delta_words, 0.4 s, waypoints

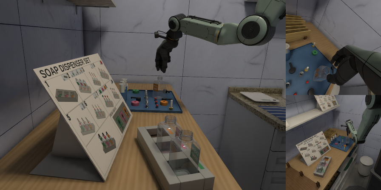R 110 169 1099, 0 100 -1, -24 1 97, 43, tips 19 25 149, 30 87 150, 8 87 150, -14 48 79. Base. Camera 341, 1 28 96, 100 -4 0

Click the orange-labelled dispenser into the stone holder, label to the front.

R down 18 away 6 tipaway 1 open 1t500500500i500500500m500500500r500500500 B500500500
